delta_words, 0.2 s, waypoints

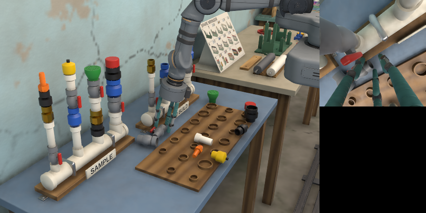R 19 716 1324, -19 98 7, 38 1 92, 50. Base. Camera 1504, 0 43 90, 100 0 0

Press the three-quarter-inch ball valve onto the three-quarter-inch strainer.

R right 0 tipaway 0 close 14 B500499500
